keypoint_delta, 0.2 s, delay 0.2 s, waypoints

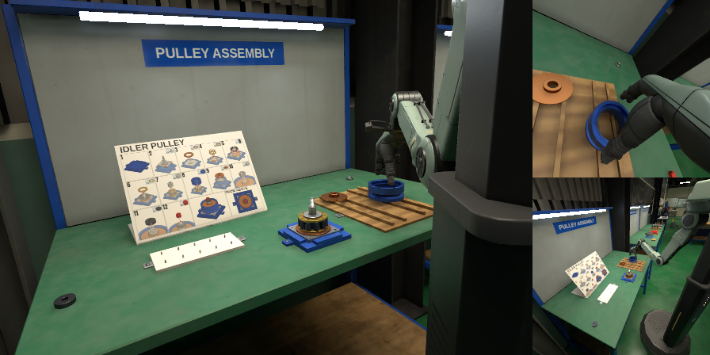R 378 265 1018, 0 100 1, 12 -1 99, 115, tips 19 -13 148, 31 122 150, 8 126 150, -13 49 80. Base. Camera 352, -2 23 97, 100 7 0

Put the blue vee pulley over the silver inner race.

R502514500499501501499500501t500500500i500503499m500500500r500500500 B500500499
